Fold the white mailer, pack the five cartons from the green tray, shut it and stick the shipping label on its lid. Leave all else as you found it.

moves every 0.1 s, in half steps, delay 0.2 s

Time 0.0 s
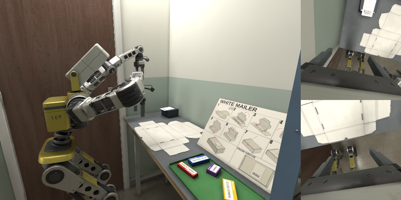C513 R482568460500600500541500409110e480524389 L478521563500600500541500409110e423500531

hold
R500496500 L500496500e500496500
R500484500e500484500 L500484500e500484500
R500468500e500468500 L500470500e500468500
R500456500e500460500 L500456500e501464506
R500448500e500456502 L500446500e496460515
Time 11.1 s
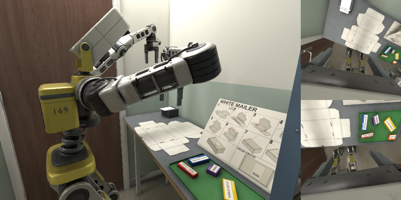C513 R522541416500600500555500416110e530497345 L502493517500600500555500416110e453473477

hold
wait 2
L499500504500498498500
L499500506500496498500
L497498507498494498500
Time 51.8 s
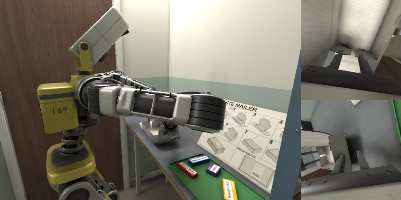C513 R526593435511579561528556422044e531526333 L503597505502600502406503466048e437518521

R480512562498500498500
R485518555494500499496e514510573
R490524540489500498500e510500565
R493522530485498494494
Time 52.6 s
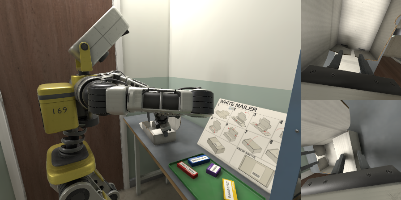C513 R520597453516586548531542415037e537528361 L503597505502600502406503466048e437518521

R511518504467502485500
R511522502473502482497
R512524500480502477500
R516526499486502474493
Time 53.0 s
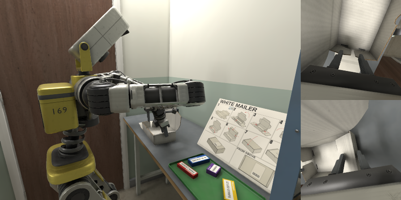C513 R521599454526593526534516407035e536523377 L503597505502600502406503466048e437518521

R518528499493502471500
R518528499501502467492
R518520497505502469500
R520520499507500470494
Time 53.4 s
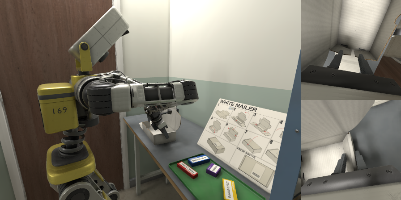C513 R523604454545587518534501406022e533524388 L503597505502600502406503466048e437518521

R524522496507500479500
R526524496502502488490
R526526496499502494490
R526524496495502497490
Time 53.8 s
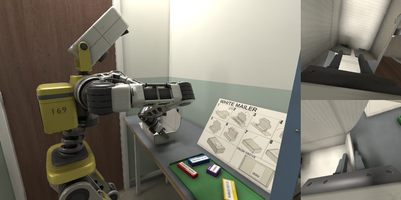C513 R524604454560576524535502406021e531526392 L503597505503600502406503466048e437518521

R526522498
R526518498
R522516497
R518518497
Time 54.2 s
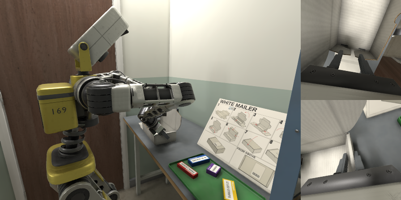C513 R525604454561576525535503407020e531527392 L503597505502600502406503466048e437518521

R518528497
R518538497
R518548497 L500528502497500505497
R517556495
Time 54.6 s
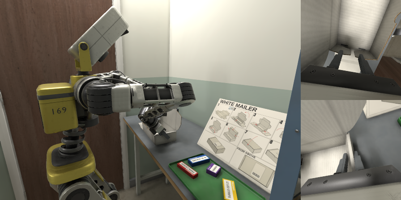C513 R525604454561575525535503407019e532527392 L503597505502600502406503466048e437518521

R519562495
R517566495
R514562496495502507491
R512554496495502505491
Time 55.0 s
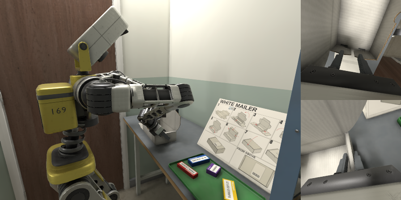C513 R525606454563573525535501406019e531528393 L503597505502600501406503466044e437518521

R510550496495500505492 L502526502497500505503
hold
hold
hold
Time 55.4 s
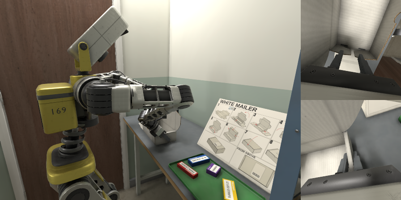C513 R526607453563574524534502406014e531529393 L503597505502600501406502466046e437518521

hold
R510536496
R510524496
R510512498
R508502499494500503494 L500526502
R508500501
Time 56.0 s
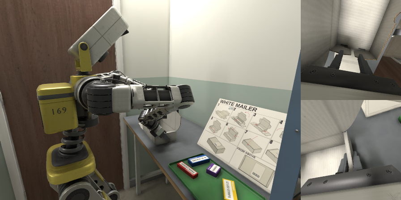C513 R526607453562575524535502406012e531529392 L503597505502600501406502466045e437518521

hold
hold
R505502503500502502497
hold
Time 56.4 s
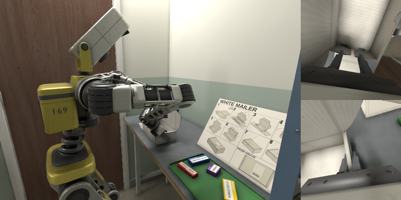C513 R527607453562575523535500406009e531528392 L503597505502600501406502465046e437518521

hold
R502510502
R502516502
R502520502
R502528502
R502536502
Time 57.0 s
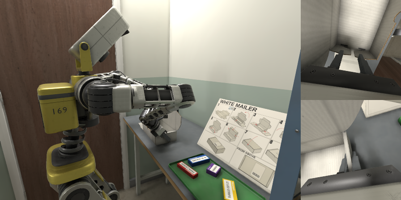C513 R527607453562575523535500406009e531528392 L503597505502600501406502465046e437518521

R502542502
R502544502500502502504
R504546501
hold
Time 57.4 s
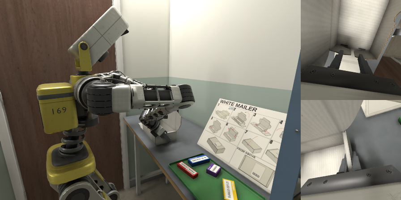C513 R527608453562575523535500406009e531529392 L503597505502600501406502465046e437518521

hold
R504542501500502500500
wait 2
R504532501 L500502502
R504524501 L499480504497496505500e496484501
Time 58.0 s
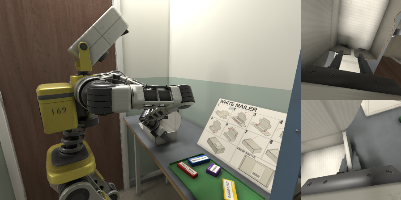C513 R527608453561576523535500406009e531529392 L503597505502600501406502465046e437518521

R504522501 L488470524498472502500e481476507
L475472545500448500492e468476513
L473486557498438500500
L475496561498434500489
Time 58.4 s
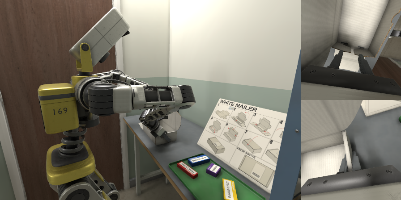C513 R527608453561576523535500406009e531529392 L502593507501600501410501457047e435515522

L478506562500434500500
L478514564500436502489
L480520564498436502500
L482524562500436500497e487508506
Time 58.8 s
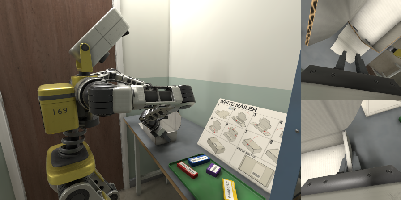C513 R527608453561576523535500406009e531529392 L496591520501600501441501419028e427514525

L483532555500436500500e490506504
L484542551500434500500
L487552545500434500500
L489552534500440500500
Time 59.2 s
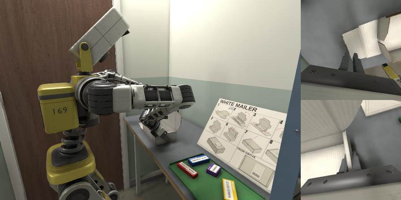C513 R527608453561576523535500406009e531529392 L491596533500600500487500401014e424516527

L495534519500464500500
hold
L502504502
hold
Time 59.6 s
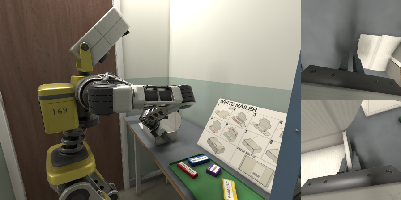C513 R527608453561576523535500406009e531529392 L488605540500600500528500404014e424521527

L502506502
L500522500500498500500
L500536500
L500536500500498502500
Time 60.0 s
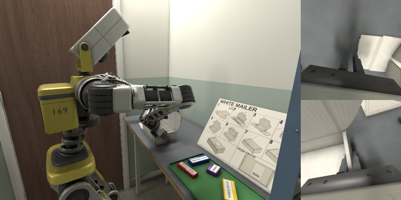C513 R527608453561576523535500406009e531529392 L488606540500600500529500404014e424522527

L504526497
L507514491
L506506489
L506506489
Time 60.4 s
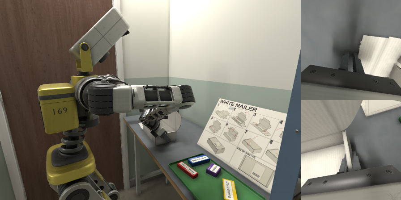C513 R527608453561576523535500406009e531529392 L488612540500600501530501405014e426525527

L505506493498500498500
L505502493500500490500e487488506
L505496493503502481500
L505488493502502473500
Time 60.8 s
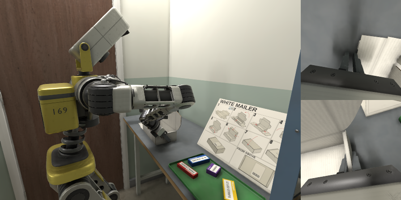C513 R527608453561576523535500406009e531529392 L488612539500600501531501405013e425525527

L507482491499500470500
L506480489493500467500
L508482487485500468500
L506490485476496476500
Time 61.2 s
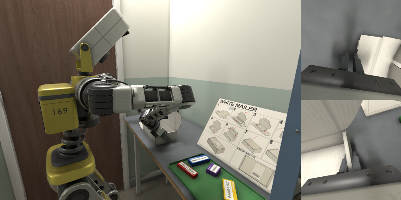C513 R527608453561576523535500406009e531529392 L489610539518598504531498405013e416522529

L504500485467496485500
L504506485462496488500
L505506483462498488500
L507506479462498488500
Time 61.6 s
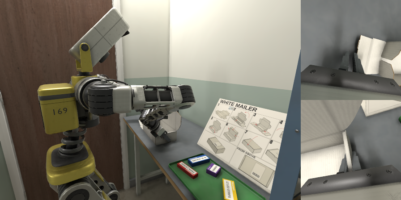C513 R527608453561576523535500406009e531529392 L489607537537592490532478408013e405525530

L508506476464498488500
L509504470472500490500
L511498470485502494500
L509498482494502499500
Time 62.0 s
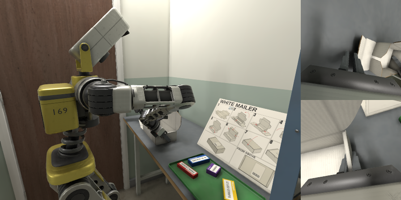C513 R527608453561576523535500406009e531529392 L490607535546583468532451419013e403532530

hold
hold
L509480482e500482502
L515456467498500500511
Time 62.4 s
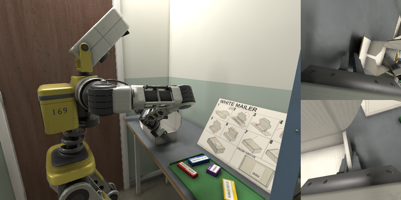C513 R527608453561576523535500406009e531529392 L491606531548579462530445422013e403533530

L520450458
L521458454500500500518
L522468448
L524478446500500500509
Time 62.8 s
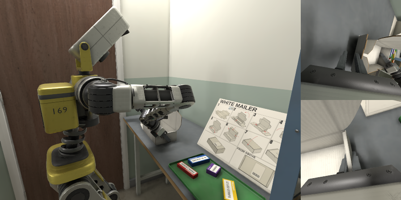C513 R527608453561576523535500406009e531529392 L493598526548579462530444423024e402529530

L525490441
L527502441e524488500
L525512443
L521518452505502503496
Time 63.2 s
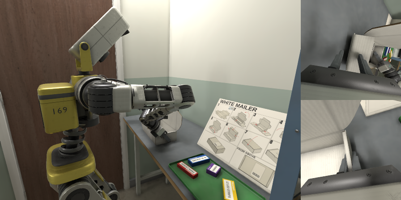C513 R527608453561576523535500406009e531529392 L498592514548579462530445422044e403526530

L517524465509500505500
L512528476515500508493
L510524488524500512500
L511514492530502513500
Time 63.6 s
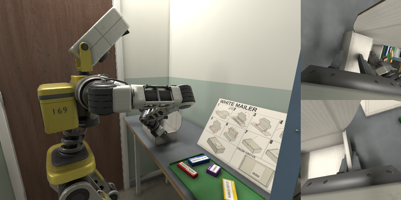C513 R527608453561576523535500406009e531529392 L502595503547581465531447421045e410524530

L510512498535500515500e556456485
L507514503535500515500e554466483
L509516505534500509500e541488487
L509520507533498503497e539502488
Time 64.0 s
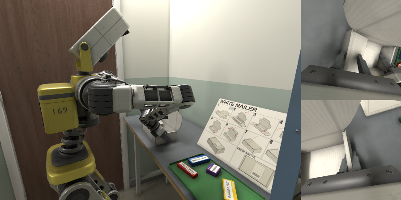C513 R527608453561576523535500406009e531529392 L503598501539590484535469412038e420516528

L509524509530498497500
L510528511525498490493e517522495
L510530515521498480500
L512530512518498475491
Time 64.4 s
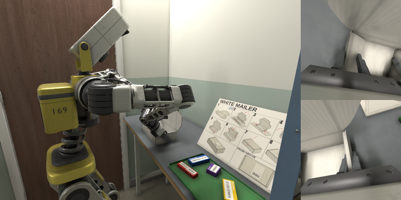C513 R527608453561576523535500406009e531529392 L505601502537593507536493407035e428515525

L512524514516500473500
L514522512512500474494
L512522514507500481500
L513526516504500489490
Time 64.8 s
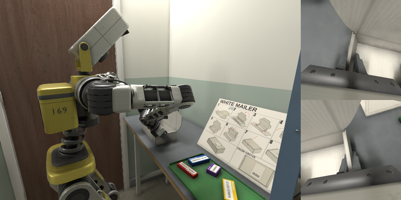C513 R527608453561576523535500406009e531529392 L506604504553582521536500407023e426522526

L513526518503498495490
L513526518504496499490
L513522516
L510518515
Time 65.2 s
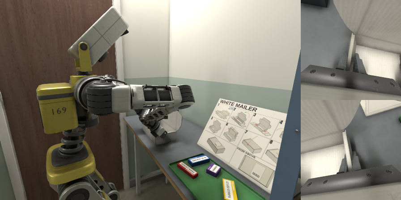C513 R527608453561576523535500406009e531529392 L506604504562576522535499406021e422526528

hold
L510520515
L510528515
L510538515
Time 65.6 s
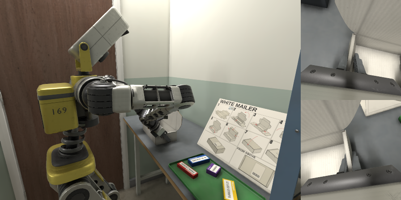C513 R527608453561576522534500406009e531529392 L507604504562575522536498407019e422526528

L510548515
L510556515e519524493
L510564515
L508566513
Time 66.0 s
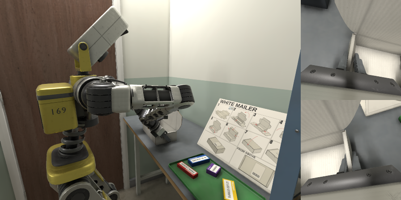C513 R527608453561576523534500406009e531529392 L507604504563574523536499407020e422527528

L506560509497500507489
L503550506
hold
hold
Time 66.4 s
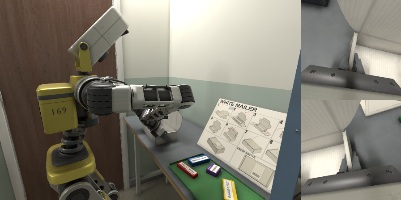C513 R527608453561576523534500406009e531529392 L508607505563574524536499407014e424529527

hold
L503552504
L503554504
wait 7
L503558504
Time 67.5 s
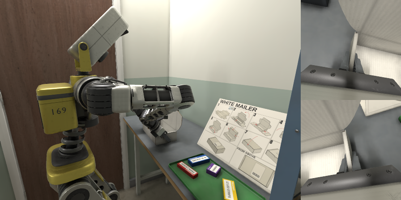C513 R527608453561576523534500406009e531529392 L508607506563574524536499407011e423529527

L503560504
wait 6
L503560504499500504504
hold
hold
hold
hold
L502538502499500504490
L502522502
L502508502
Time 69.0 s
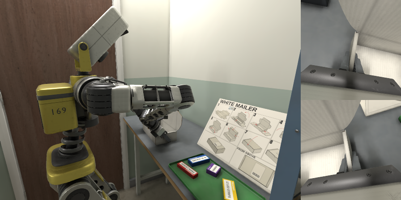C513 R527608453561576523534500406009e531529392 L508608506563574524536500407011e423529527

L504498499
hold
L504498499
Le506490499
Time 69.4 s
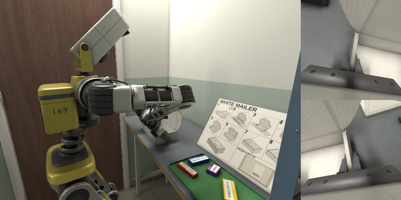C513 R527608453561576523534500406009e531529392 L508607506562575524536500407009e423529527

hold
hold
L504508499
L504514499
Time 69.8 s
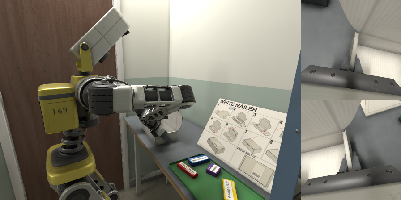C513 R527608453561576523534501406009e531529392 L508607506562575524536501407009e424527527

L504518499
L504526499
L504532501
L504538501
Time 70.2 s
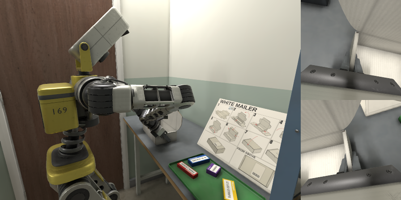C513 R527608453561576522534500406009e531529392 L508608506561575524536500407009e424528527

L504542501
L504546501
hold
hold
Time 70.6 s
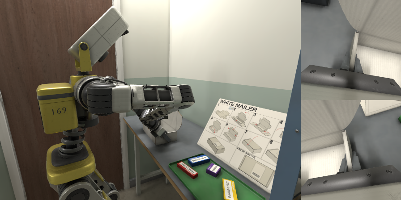C513 R527608453561576522534500406009e531529392 L508608506561575524536500407009e424528527

hold
hold
L504544499498498500505
L504546499
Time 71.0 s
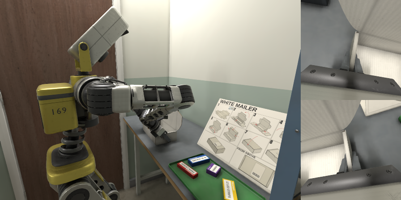C513 R527608453561576522534500406009e531529392 L508608506561575524536501407009e424528527

hold
L504548501
L504550501
hold
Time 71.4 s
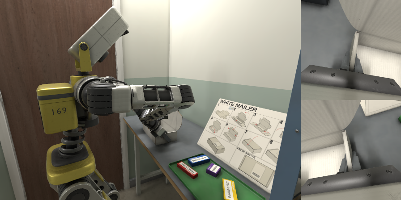C513 R527608453561576522534500406009e531529392 L508608506561575524536500407009e424528527

hold
hold
hold
hold
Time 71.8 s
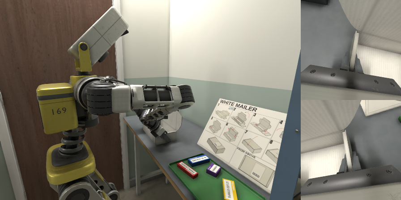C513 R527608453561576523534500406009e531529392 L508608506561576524536500407009e424528527

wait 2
R507514505500500498511 L504528501500498498511
R511508508500500500519 L504510501500498498519
R511498508 L504498501
R509486503500502498500 L504486501502498498500e502490500
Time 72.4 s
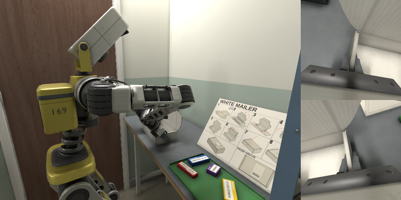C513 R527608453561576522535500406020e531529392 L508608506560576523536500407020e424528527

R491462495494500513500 L492462499496498513500
R476440490489500530500 L475438494489498530500
R472430488486498539500 L470430491486500539500e499430496
R475434484484496541500 L471432495486502539500e491448497
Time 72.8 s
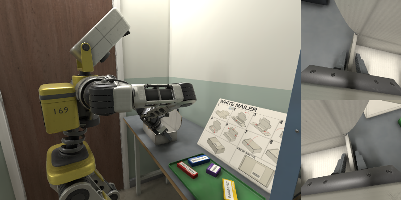C513 R527604453557580521534500406028e532525391 L507604505557579522536500407028e424523527

R495454458484498541500 L471442523490504526500e472462502
R517478428484500541500 L474452553498510512500
R532494408483500545500 L480466554501526508500
R539500403481500548505 L486476539504542510500
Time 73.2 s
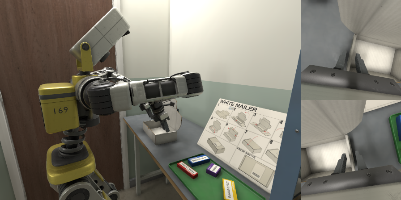C513 R523590448531595511536500407028e535515380 L501590506535592514535501406028e421511527

R556508406489500532500 L491480532506548513500
R575516411496502511505e494510414 L493480532506550513500
R583518412e489504421 L495480531506550511500
R584516416498502500505e487508431 L497478531506548511500
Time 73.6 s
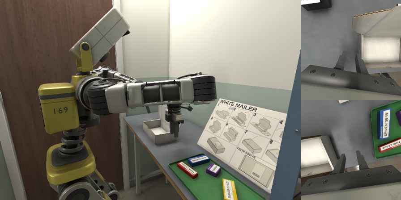C513 R532589428501600501536501407033e537517357 L497583516531595507508505400028e413509528

R584518416e484508436 L499476529506548513500
R577516423500502498500 L502474526506550513500
R545508454 L506472525506550513500e523492494
R514504486 L508472525506550513500e529484491
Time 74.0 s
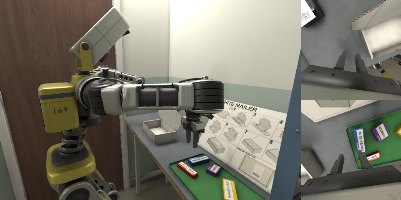C513 R551593408499600500534500406043e534518341 L496578523524597501470508405028e413508528

R500502500 L508472525506550511500
L508472523506548511497
L510472523506548513497
L510472523506550513497
